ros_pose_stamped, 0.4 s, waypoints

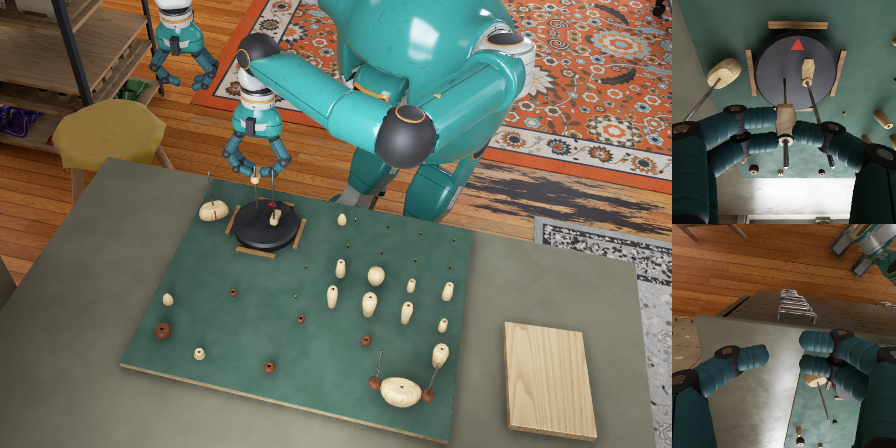R 422 -268 192, 0 0 -100, -64 76 0, 24, tips 0 -21 130, 12 20 130, -12 20 131. L 465 -17 147, 18 12 -98, -46 89 2, 11, tips 0 15 129, 12 -14 131, -12 -12 130. Base. Camera 1025 646 990, -51 -42 -75, -68 73 5
right_pose: {position: {x: 0.4215, y: -0.2685, z: 0.1924}, orientation: {x: 0.343, y: -0.939, z: 0.000, w: 0.002}}
right_gripper: {position: 0.0238}
right_thumb: {thumb_x: 0.0000, thumb_y: -0.0210, thumb_z: 0.1297}
right_index: {index_x: 0.0115, index_y: 0.0199, index_z: 0.1304}
right_middle: {middle_x: -0.0115, middle_y: 0.0199, middle_z: 0.1312}
left_pose: {position: {x: 0.4652, y: -0.0172, z: 0.1468}, orientation: {x: -0.237, y: 0.965, z: 0.035, w: 0.104}}
left_gripper: {position: 0.0108}
left_thumb: {thumb_x: 0.0000, thumb_y: 0.0153, thumb_z: 0.1291}
left_index: {index_x: 0.0115, index_y: -0.0136, index_z: 0.1305}
left_middle: {middle_x: -0.0115, middle_y: -0.0115, middle_z: 0.1302}
base: {forward: 0.0000, left: 0.0000, turn_left: 0.000}

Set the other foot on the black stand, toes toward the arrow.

right_pose: {position: {x: 0.4217, y: -0.2684, z: 0.1924}, orientation: {x: 0.343, y: -0.939, z: -0.002, w: -0.001}}
right_gripper: {position: 0.0250}
right_thumb: {thumb_x: 0.0000, thumb_y: -0.0216, thumb_z: 0.1297}
right_index: {index_x: 0.0115, index_y: 0.0200, index_z: 0.1303}
right_middle: {middle_x: -0.0115, middle_y: 0.0209, middle_z: 0.1311}
left_pose: {position: {x: 0.4656, y: -0.0170, z: 0.0726}, orientation: {x: -0.237, y: 0.965, z: 0.034, w: 0.105}}
left_gripper: {position: 0.0000}
left_thumb: {thumb_x: 0.0000, thumb_y: 0.0088, thumb_z: 0.1257}
left_index: {index_x: 0.0115, index_y: -0.0072, index_z: 0.1276}
left_middle: {middle_x: -0.0115, middle_y: -0.0071, middle_z: 0.1280}
